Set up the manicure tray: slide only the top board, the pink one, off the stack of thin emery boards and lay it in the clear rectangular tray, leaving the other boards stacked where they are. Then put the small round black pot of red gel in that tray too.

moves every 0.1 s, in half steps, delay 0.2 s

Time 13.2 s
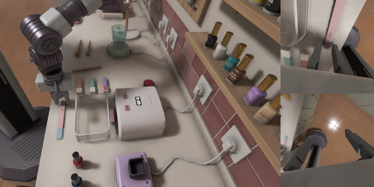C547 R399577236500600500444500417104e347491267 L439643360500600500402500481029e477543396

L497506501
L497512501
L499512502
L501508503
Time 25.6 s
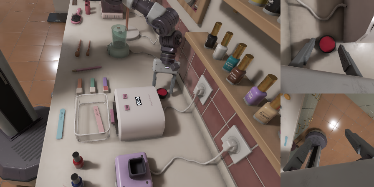C547 R399577236500600500444500417104e347491267 L541642381498588453400500504069e482552428

L495498502500500500475
hold
hold
hold
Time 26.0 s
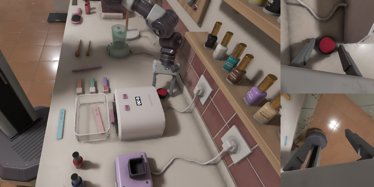C547 R399577236500600500444500417104e347491267 L541642381498588453400500504064e482552427

hold
hold
hold
L496498502501500498490
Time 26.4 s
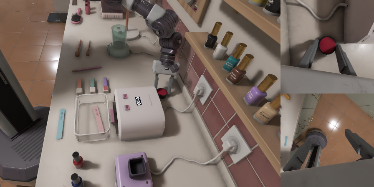C547 R399577236500600500444500417104e347491267 L541642381498588453400500504050e482552427

hold
L496498502500500500500
hold
hold
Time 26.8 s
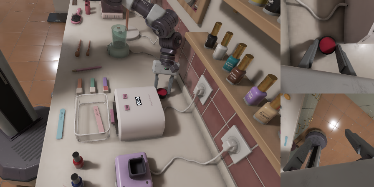C547 R399577236500600500444500417104e347491267 L541642381498588453400500504050e482552428

L496498500
hold
hold
L494486506
L492474509
